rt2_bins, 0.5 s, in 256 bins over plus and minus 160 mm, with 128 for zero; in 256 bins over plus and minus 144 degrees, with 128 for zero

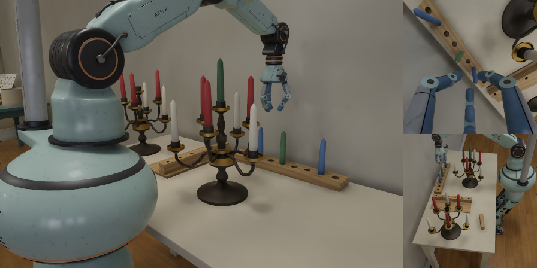R 648 -4 963, -1 -1 -100, -42 91 0, 34, tips 0 -25 147, 22 12 147, -21 12 147. Base. Camera -279 -643 1172, 65 72 -26, 74 -68 -3

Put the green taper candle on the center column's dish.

0 142 104 85 128 128 128 195 128 128 128 128 128 128 128 128 128 128 128 128
